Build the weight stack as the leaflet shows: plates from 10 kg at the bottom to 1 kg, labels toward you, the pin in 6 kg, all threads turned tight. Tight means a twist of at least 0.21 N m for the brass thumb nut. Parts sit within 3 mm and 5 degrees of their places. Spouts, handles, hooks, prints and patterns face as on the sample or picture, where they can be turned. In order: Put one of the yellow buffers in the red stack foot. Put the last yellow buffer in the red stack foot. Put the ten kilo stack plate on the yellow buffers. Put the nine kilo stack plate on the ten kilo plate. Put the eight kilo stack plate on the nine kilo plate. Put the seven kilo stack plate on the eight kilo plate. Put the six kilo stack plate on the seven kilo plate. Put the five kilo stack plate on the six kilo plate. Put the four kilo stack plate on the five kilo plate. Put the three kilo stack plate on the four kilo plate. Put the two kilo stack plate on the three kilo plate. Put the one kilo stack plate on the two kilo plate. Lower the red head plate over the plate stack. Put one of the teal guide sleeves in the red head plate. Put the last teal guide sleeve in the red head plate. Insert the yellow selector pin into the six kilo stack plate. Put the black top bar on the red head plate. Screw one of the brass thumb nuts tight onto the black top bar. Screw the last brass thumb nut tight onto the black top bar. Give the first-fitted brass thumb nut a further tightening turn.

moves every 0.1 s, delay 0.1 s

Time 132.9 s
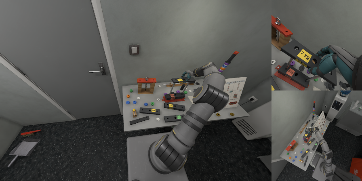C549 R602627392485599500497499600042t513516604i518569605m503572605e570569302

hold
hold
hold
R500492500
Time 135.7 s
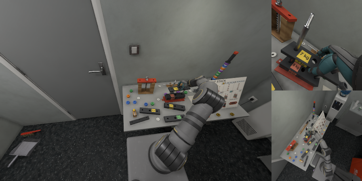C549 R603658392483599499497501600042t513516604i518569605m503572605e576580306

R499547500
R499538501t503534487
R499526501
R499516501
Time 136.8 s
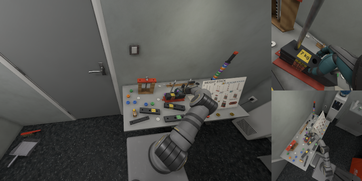C549 R603676393483599500498500600044t513514604i518569605m504572605e580591309

R499497499t500499500i500501500m500502500
R500487499500500500500t500499500i500501500m500502500
R500477498500501499500t500498500i500502500m500502500
R495472492500506496500t500489500i500507500m500508500
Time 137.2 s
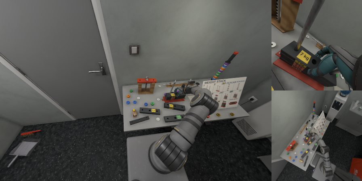C549 R603674393483599500498500600049t513511605i518572606m504574605e579590308

R488475483500512492500t500484500i500513500m500513500
R486480467499516491500t500488500i500509500m500510500
R488485451499518491500i500502500m500504500
R491495441498518493500m500498500
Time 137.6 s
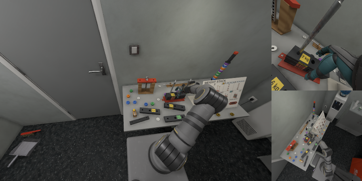C549 R599665385492600501512500599074t513498605i518583606m503586605e574575303

R492507441498516494500m500496500
R493528457498511496500m500496500
R495545477499506498500
R497551493
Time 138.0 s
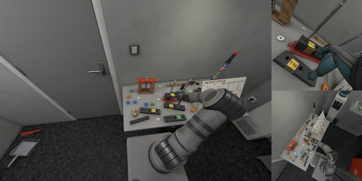C549 R597670367500600500530500595072t512497605i518581606m504582605e573564292

R498546500
R499529502
hold
R500503501
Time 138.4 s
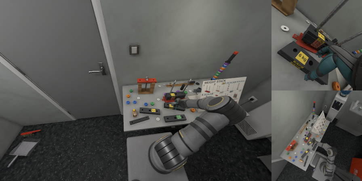C549 R596684366500600500531500595072t513497605i518581606m504581605e583575293

hold
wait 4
R501500501
hold
R500500501
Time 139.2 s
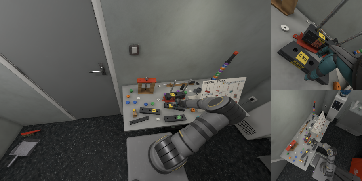C549 R596685366500600500531500595072t513497605i518581606m504581605e583576293

hold
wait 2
R500506500t500504500i500497500m500495500
R500513500
R500514500t500504500m500495500
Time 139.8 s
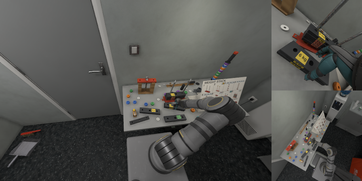C549 R596685367500600500531500595070t513498605i518580606m504580605e583577293

R500511501t500504500i500498500m500495500
R500506501t500504500i500498500m500495500
Ri500498500m500495500
Rt500503500i500498500m500495500
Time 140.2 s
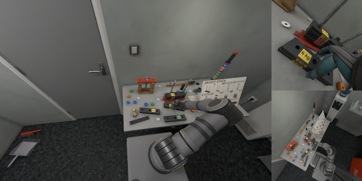C549 R596690367500600500531500595060t513503605i518577606m504574605e585580294

Rt500503500i500498500m500500499
Rt500504500i500498500m500501500
Ri500498500
Rt500504499i500497499
Rt500503500
Rt500504500i500496500
Rt500504500i500495500
Rt500504500i500495500
Rt500500499i500499500
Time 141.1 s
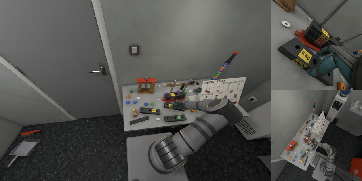C549 R596690367500600500531500595045t513513604i518568605m504572605e586581294

Rt501513498i500492499m500495499
Rt502526494i500483497m500490498
R500498500t503534490i499477496m500488498
R500494500i499478496
R500490500t503535489i499476495m500486498
R500484500
R500475501m500487497
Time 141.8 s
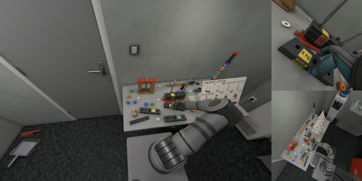C549 R596689366500600500531500595043t513514604i517567605m503570605e584579293

R499466502
R499451504
R499441505500499500500
R500435506500498500500
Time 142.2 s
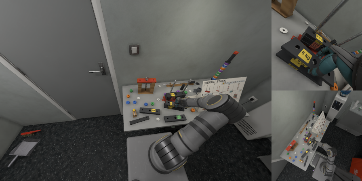C549 R596676367500600500531500595042t513513605i517567605m503570605e575567292

R500435506
R501435507500497500500
R503436506500496500500
R506436504500494500500e472484491
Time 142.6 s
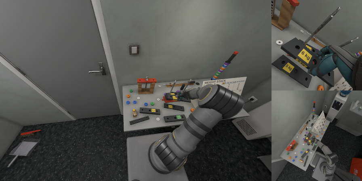C549 R596654370500600500528500596042t513513605i517567605m503570605e561556290

R509437503500493500500e480488490
R512437503500491500500e489492491
R514439505500489501500e498496494
R514443514501487501500e506503503
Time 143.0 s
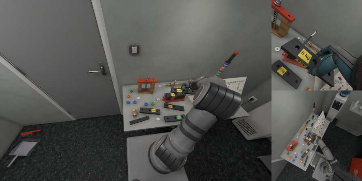C549 R600632371499600500518500598042t513513605i517567605m503570605e556552287

R511450526501487500500
R505464541501488500500
R500479550501491499500
R497495544501494499500
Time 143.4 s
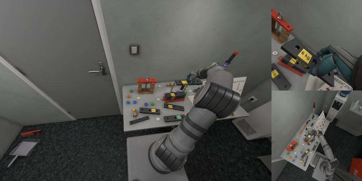C549 R603617379499600500504500600042t513513605i517567605m503570605e559556291

R497505532
R498508517501499499500
R499507508
R500504502
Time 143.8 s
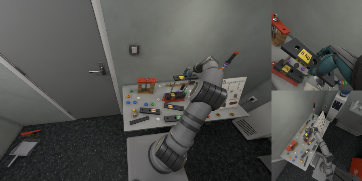C549 R602618392500600500499500600042t513513605i517567605m503570605e563563300

hold
hold
hold
hold
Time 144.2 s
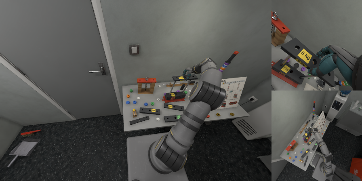C549 R603620392500600501499499600042t513513605i517567605m503570605e563564301

hold
hold
R499496499
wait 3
R500501500500499502500
R500506500500498504500
R500512500500498504500
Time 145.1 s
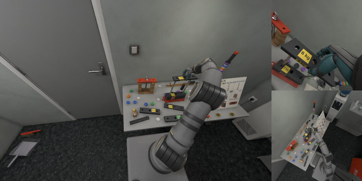C549 R603621393499600501498499600042t513513605i517567605m503570605e563564301

R499515500
R499517500
R500516500
R500509499
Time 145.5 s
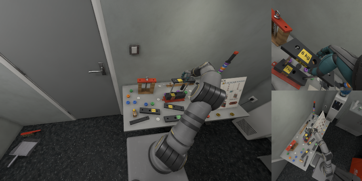C549 R602629393496600501497499600042t513513605i517567605m503570605e566567302

Rt502535488m501488498
R499498499
hold
hold
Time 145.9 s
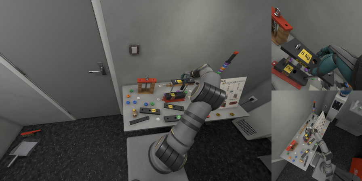C549 R602630393496600501497499600042t512514604i517567605m504570605e566567302

R499510499
R499524499500501500500
R499543499
R499553499
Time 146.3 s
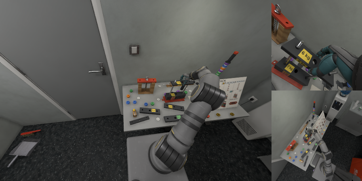C549 R602639393496600501498499600042t512514604i517567605m504570605e567569303

R499560499
R499562499
R499557500
R499549501
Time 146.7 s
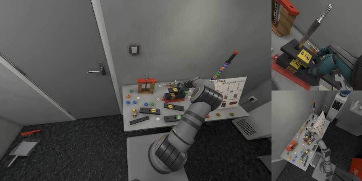C549 R602662393496600501498499600042t512514604i517567605m504570606e573578307

R499534501
R499521501
R499510501
hold
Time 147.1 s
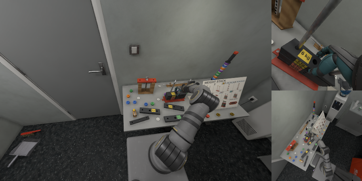C549 R602672393496600501498499600042t512514604i517567605m504570605e576583308

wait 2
R500501500t502519496i500488498m500494499
Rt500501500i500499500m500499500
R499500499t500499500i500501500m500501500
R499497499t500499500i500502500m500502500
R499488498t500499500i500502500m500502500
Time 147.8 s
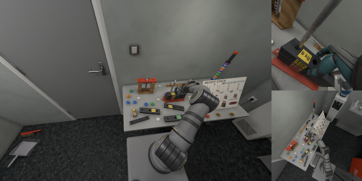C549 R602672393496600501498499600047t512511604i517569605m504572606e576584309

R499477497500502500500t500498500i500502500m500503500
R494472493500507499500t500490500i500507500m500508500
R488473486499514498500t501487500i500512500m500512500
R484479474499518498500i500510500
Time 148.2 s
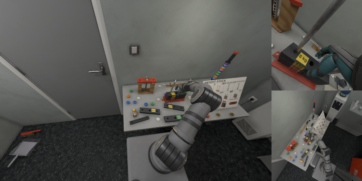C549 R600664391497600501506499600064t512502605i517577606m504580606e572575306

R484485462499521498500i501504500m500504500
R485493451499520498500m500499500
R487501445499519498500m499497500
R491519450499514499500t500501500
